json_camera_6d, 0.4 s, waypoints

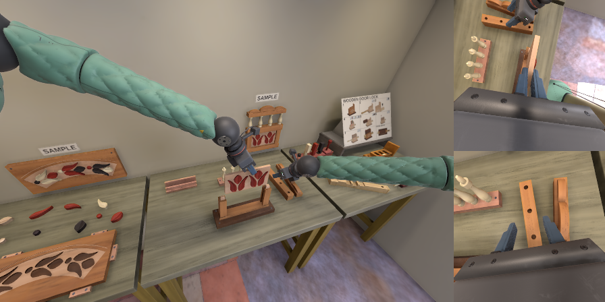R 275 122 855, -25 29 92, 92 -22 32, 54. L 94 71 613, 48 61 63, 29 56 -77, 8. Camera 683, 0 -81 -59
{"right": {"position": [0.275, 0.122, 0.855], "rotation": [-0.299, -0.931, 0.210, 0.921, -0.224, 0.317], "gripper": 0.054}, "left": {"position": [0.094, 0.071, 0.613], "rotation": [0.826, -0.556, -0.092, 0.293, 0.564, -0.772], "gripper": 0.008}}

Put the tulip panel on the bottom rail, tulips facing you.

{"right": {"position": [0.276, 0.135, 0.868], "rotation": [-0.268, -0.944, 0.190, 0.931, -0.204, 0.302], "gripper": 0.054}, "left": {"position": [0.094, 0.070, 0.613], "rotation": [0.827, -0.555, -0.091, 0.294, 0.563, -0.772], "gripper": 0.000}}
